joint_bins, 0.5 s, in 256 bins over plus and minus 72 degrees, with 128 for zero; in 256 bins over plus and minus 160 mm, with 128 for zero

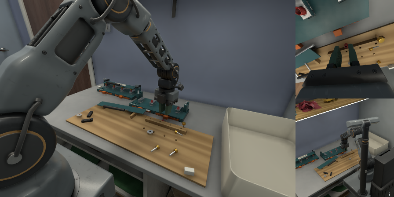R joints 13 36 96 0 48 -1, 536 -111 70, 0 0 -100, -21 -98 0, 22. Torso joints 438. Base. Camera 11 -287 377, 81 42 -41, 46 -89 1

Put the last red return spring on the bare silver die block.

128 128 129 128 126 115 60 128 128 128 128
